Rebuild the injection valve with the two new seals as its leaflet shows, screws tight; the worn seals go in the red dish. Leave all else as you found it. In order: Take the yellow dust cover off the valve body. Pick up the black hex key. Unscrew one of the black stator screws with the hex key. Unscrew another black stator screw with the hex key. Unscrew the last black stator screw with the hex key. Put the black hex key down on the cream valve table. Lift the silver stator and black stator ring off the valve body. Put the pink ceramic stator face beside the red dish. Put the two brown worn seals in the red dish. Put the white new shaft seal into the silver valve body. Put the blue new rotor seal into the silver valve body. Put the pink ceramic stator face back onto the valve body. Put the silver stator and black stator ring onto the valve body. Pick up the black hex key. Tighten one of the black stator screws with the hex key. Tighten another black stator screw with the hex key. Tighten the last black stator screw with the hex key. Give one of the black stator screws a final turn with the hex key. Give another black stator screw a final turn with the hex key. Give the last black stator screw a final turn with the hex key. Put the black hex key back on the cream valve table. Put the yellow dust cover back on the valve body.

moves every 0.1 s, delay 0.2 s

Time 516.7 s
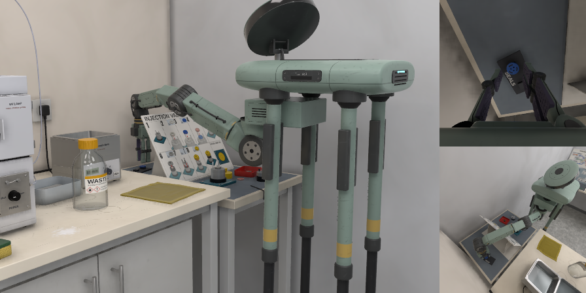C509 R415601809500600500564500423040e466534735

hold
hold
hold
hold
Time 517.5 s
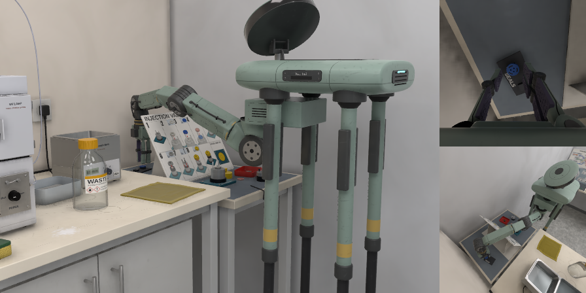C509 R415604809500600500565500424040e466534735

R500503500e497503497
Re498502497
hold
hold
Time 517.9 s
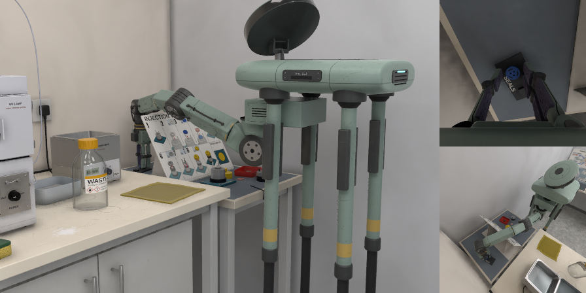C509 R415607809500600500565500424040e463537733

hold
R500500500500500501482
hold
hold
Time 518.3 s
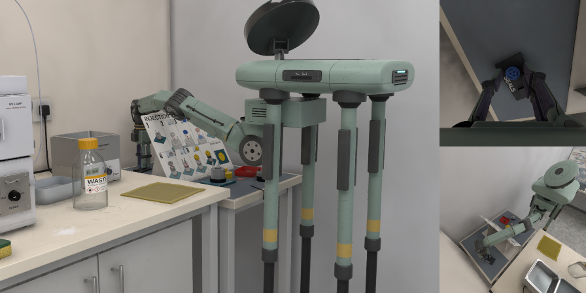C509 R415607808500600500565500424040e463537733

R500500500
hold
R500500500500500500492
hold
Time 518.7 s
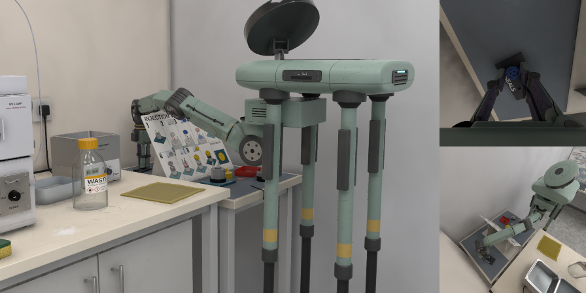C509 R415607808499600500565500424027e463536733

R500500500
R500500500500500500504
hold
hold
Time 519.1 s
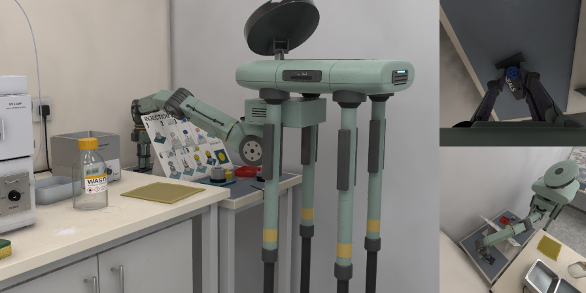C509 R415607808499600500565500424026e463536733

hold
hold
hold
hold
